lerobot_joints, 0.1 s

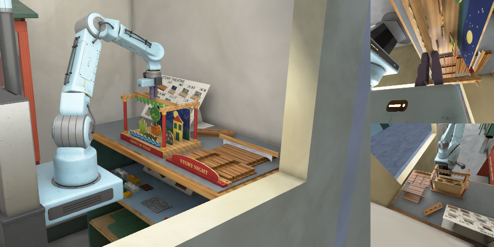R joints -49 33 -42 93 3 74 72, 545 191 238, 1 0 -100, 100 -2 1, 6. Torso joints 586. Camera -467 -1150 603, 64 71 -28, 75 -67 1
{"j1.pos": -49.4, "j2.pos": 33.0, "j3.pos": -41.8, "j4.pos": 92.7, "j5.pos": 2.9, "j6.pos": 74.4, "j7.pos": 71.6, "grip.pos": 9, "t1.pos": 586.1}

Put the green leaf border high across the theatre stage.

{"j1.pos": -49.4, "j2.pos": 32.8, "j3.pos": -41.8, "j4.pos": 92.7, "j5.pos": 2.9, "j6.pos": 74.5, "j7.pos": 71.6, "grip.pos": 25, "t1.pos": 586.1}
